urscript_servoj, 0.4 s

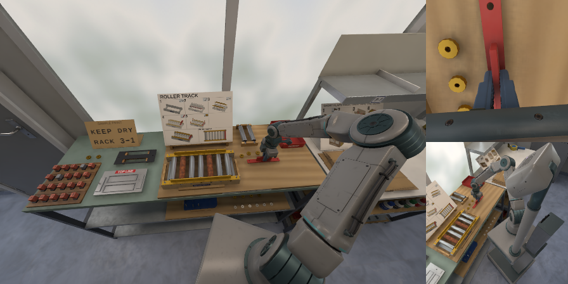R joints 30 50 47 107 -50 47 -69, 553 39 54, -1 0 -100, -92 -39 1, 8. Torso joints 583. Base. Head 18 48. Camera -1 175 733, 64 21 -74, 31 -95 0
servoj([0.5239, 0.8682, 0.8224, 1.8674, -0.8717, 0.8228, -1.2002])
rq_move(238)
set_torso([0.583])
set_base([0.000, 0.000, 0.0000])
set_head([0.3142, 0.8375])

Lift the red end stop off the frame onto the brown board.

servoj([0.5075, 0.8893, 0.7990, 1.8653, -0.8914, 0.8000, -1.1838])
rq_move(254)
set_base([0.000, 0.000, 0.0002])
